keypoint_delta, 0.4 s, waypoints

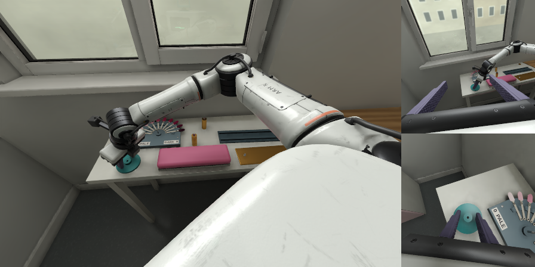R -293 446 301, -40 90 19, 43 0 90, 46. L -347 102 -34, 5 33 94, 100 -2 -4, 128. Base. Head -40 45. Camera 469, 0 71 71, 100 0 0

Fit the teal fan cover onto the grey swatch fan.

R500500500520500542480500459 L500500500 B500500500 E501500
